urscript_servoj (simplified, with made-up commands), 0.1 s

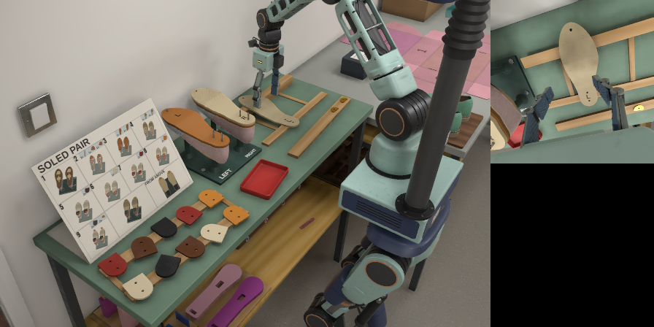R joints 14 40 -7 90 7 49 -23, 556 -172 103, 2 1 -100, 1 -100 -1, 93. Torso joints 411. Base. Camera -279 1070 1006, 47 -63 -62, -80 -60 0
servoj([0.2428, 0.6987, -0.1140, 1.5680, 0.1146, 0.8617, -0.4094])
rq_move(84)
set_torso([0.411])
set_base([0.000, 0.000, 0.0000])

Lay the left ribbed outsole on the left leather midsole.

servoj([0.2928, 0.7762, -0.1041, 1.5310, 0.1231, 0.8128, -0.4573])
